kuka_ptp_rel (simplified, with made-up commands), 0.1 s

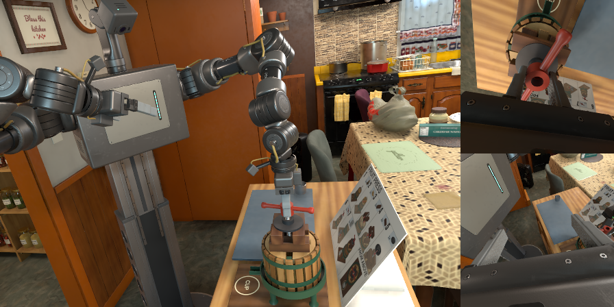R joints 84 40 -48 119 -61 46 -103, 368 -81 1398, -42 78 -46, 86 50 7, 110. L joints 107 17 -132 87 -53 18 -156, 582 205 1078, 0 0 -100, -70 71 0, 35. Torso joints 911. Base. Camera 1137 -316 1546, -78 51 -35, 58 80 -14

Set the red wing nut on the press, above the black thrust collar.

R: PTP_REL {A1 -0.02, A2 0.05, A3 0.02, A4 0.03, A5 0.01, A6 0.02, A7 0.00}
L: PTP_REL {A1 0.22, A2 0.02, A3 0.08, A4 0.12, A5 -0.15, A6 0.12, A7 0.05}
L: GRIP(48.2)
